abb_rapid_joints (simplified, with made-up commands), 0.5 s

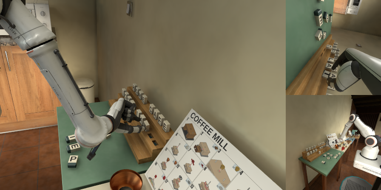R joints 27 44 110 -56 -80 -20, 715 -67 107, 90 8 -42, -3 99 11, 20, tips 21 37 176, 22 95 178, 10 63 90, -14 59 80, -31 59 72. Torso joints 518. Base. Camera 424 -747 620, 36 81 -46, 93 -36 8
MoveAbsJ [26.9,43.9,110.2,-56.2,-79.5,-20.2], v10, fine, tool0;
g_MoveTo 20.2;
Set_thumb [21.5,37.5,176.4];
Set_index [21.6,94.7,178.4];
Set_middle [9.7,63.2,89.8];
Set_ring [-14.1,59.3,80.0];
Set_little [-31.3,58.9,72.2];
Set_torso [518.3];
Set_base [0.0,0.0,0.0];

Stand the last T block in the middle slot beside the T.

MoveAbsJ [22.8,29.6,114.9,-91.5,-64.3,16.6], v300, fine, tool0;
g_MoveTo 19.5;
Set_thumb [21.5,37.8,176.4];
Set_index [21.6,95.7,178.5];
Set_middle [9.0,62.0,104.0];
Set_ring [-14.0,57.1,89.7];
Set_little [-30.4,56.8,81.2];
